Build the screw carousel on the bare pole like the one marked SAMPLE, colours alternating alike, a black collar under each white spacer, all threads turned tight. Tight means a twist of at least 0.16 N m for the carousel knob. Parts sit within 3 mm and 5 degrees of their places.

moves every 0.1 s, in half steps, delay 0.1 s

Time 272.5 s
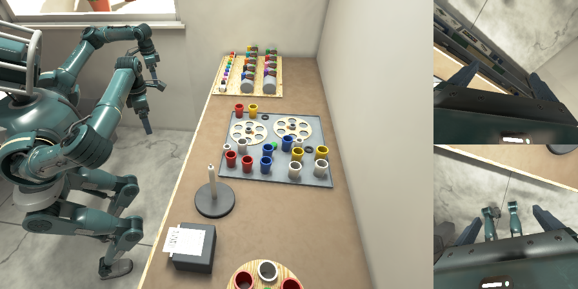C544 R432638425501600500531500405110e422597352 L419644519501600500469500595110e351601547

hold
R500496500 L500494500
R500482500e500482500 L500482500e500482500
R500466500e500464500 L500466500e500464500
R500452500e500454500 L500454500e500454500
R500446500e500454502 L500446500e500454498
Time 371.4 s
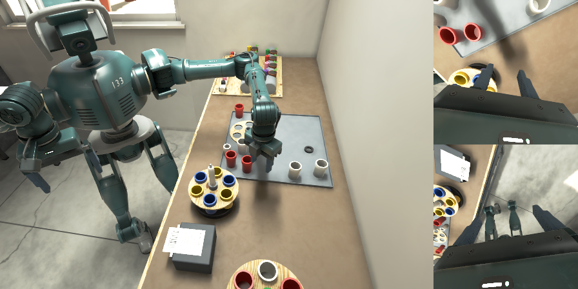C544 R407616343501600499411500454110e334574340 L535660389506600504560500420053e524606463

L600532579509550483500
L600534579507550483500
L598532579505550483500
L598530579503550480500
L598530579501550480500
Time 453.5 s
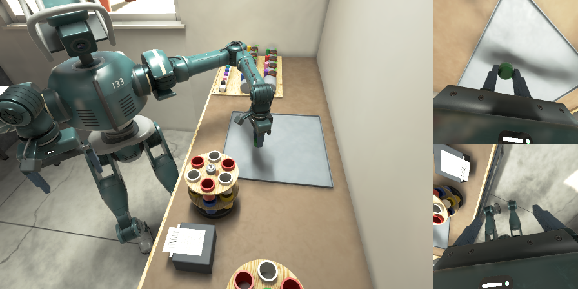C544 R407616343501600499411500454110e334574340 L529662417500600500476500597031e518609490

L425426425500480500500e525488423
L427428427500480500500e522488416
L423434425500482500500e518484406
L424442423500482500500e511480396
L422454422500480502500e503476395
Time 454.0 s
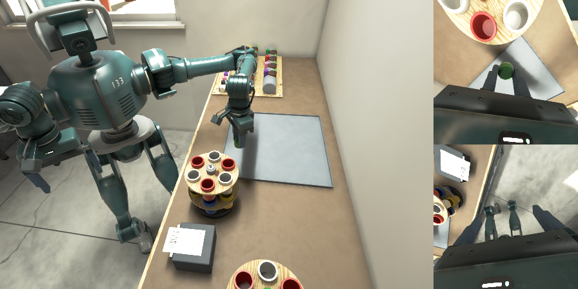C544 R407616343501600499411500454110e334573341 L509644397501600500460500592031e524605466

L423468425500480502500
L439486441500484500500
L460504461498490500500
L481512481
L495512495
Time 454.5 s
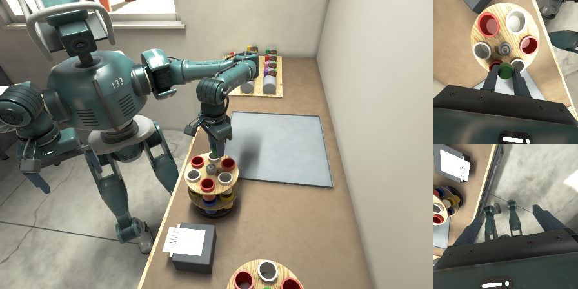C544 R407616343501600499411500454110e334573341 L493639382500600500448500585031e523602449

L500508500
L500506500
hold
hold
hold
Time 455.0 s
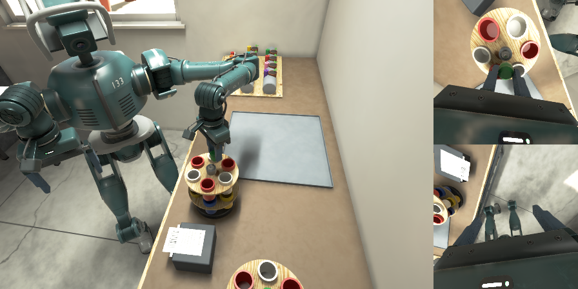C544 R407616343501600499411500454110e334574341 L493641382500600500448500585031e523603449

L488502488
L478504476
L478508476
L484512485
L493514495
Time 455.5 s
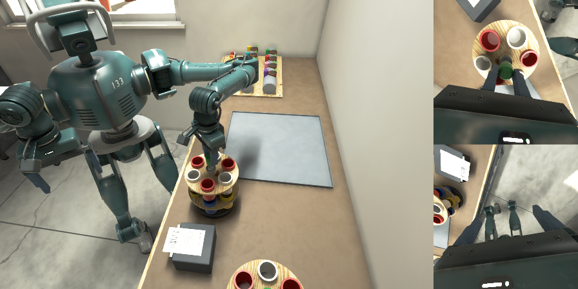C544 R407616343501600499411500454110e334574341 L489642377500600500448500585031e522603443

L498514498
hold
hold
hold
hold
L498504500
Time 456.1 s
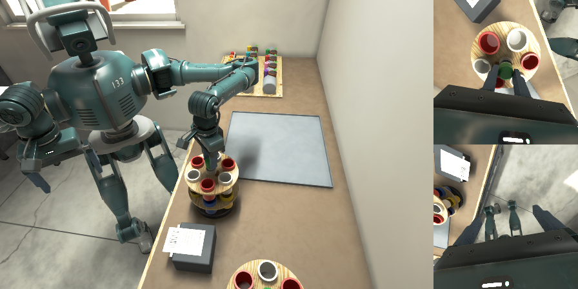C544 R407616343501600499411500454110e334574341 L489644377500600500448500585031e522604443

L498508500
L498508498
L498504498500506500500
L498502498500542502500
L498502498500582502500
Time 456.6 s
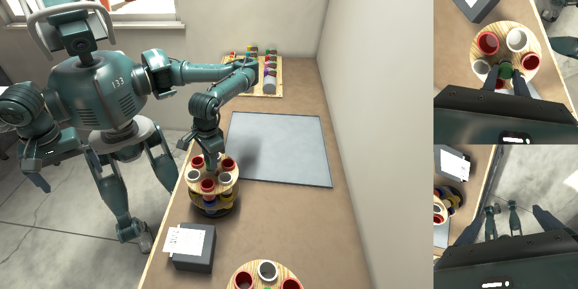C544 R407616343501600499411500454110e334574341 L489645378500600500458500591031e522605443

L498502498500602502500e500498500
L498502498500606502500
L498502498500608502500
L498502500500608500500
L498502500500608502500
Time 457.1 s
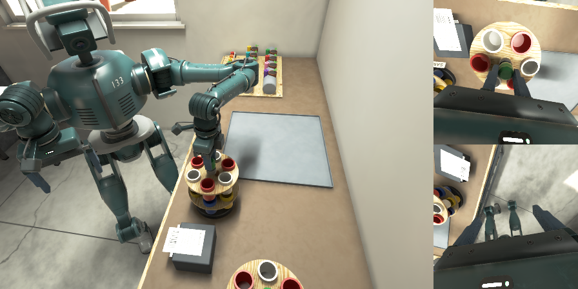C544 R407616343501600499411500454110e333573340 L489645377500600500549500587031e522605443

L498502500500610502500
L498502500500608502500
L498502500500606502500e498498498
L498502500500608502500
L498502500500608502500
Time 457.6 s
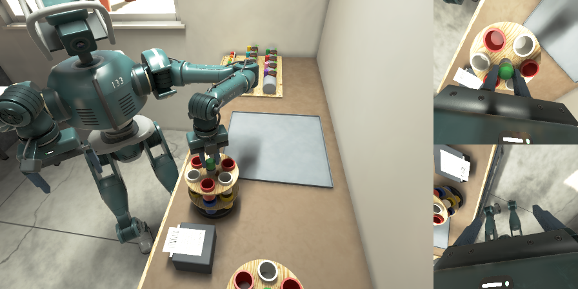C544 R407616343501600499411500454110e334574341 L489645377500600500600500508031e522606443

L500502500500606502500
L500502500500606502500
L500502500500606500500e500502500
L500502500500606500500
L500502500500606500500
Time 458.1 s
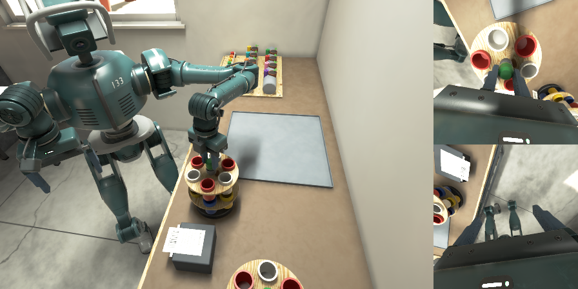C544 R407616343501600499411500454110e334573340 L489645377500600500563500422031e522607443

L500502500500606500500
L500502500500606500500e498498500
L500502500500608500500
L500502498500608500500
L500502498500608500500
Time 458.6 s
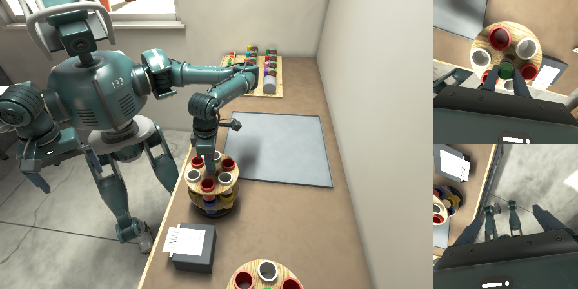C544 R407616343501600499411500454110e334574341 L489646377500600500481500402031e522608443

L500502498500606500500
L500502498500606500500e500500498
L500502498500608500500
L500502498500606502500
L500502498500606502500
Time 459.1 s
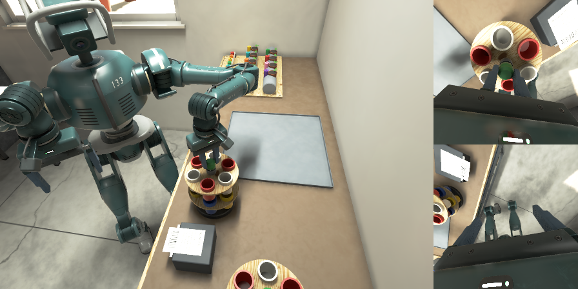C544 R407616343501600499411500454110e334573340 L489646378500600500405500469031e522609443

L500502498500600500500e500498498
L500502498500564500500
hold
hold
hold
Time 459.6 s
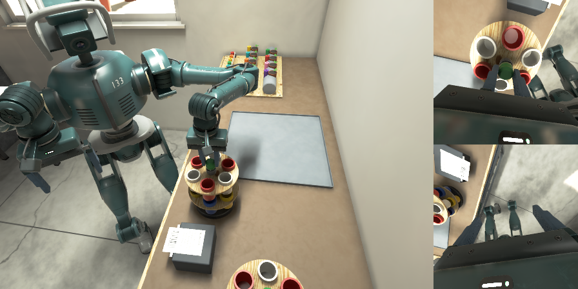C544 R407616343501600499411500454110e334573340 L489646378500600500401500517031e522609443

L500500500500500500500
hold
hold
hold
L500500500500500500510
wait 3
L500500498500482500500
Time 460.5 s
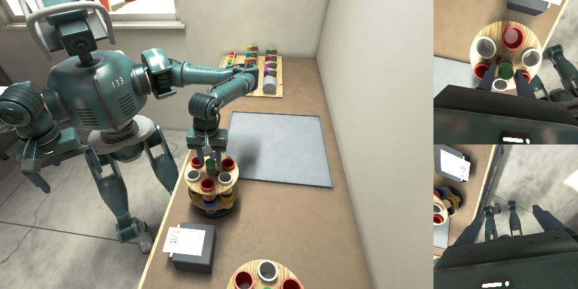C544 R407616343501600499411500454110e334573341 L489646378500600500401500517041e522609443

L500500498500444500500
L498502498500410500500
L498502500500396500500
L500500500500392500500e500496498
L500498500500394500500
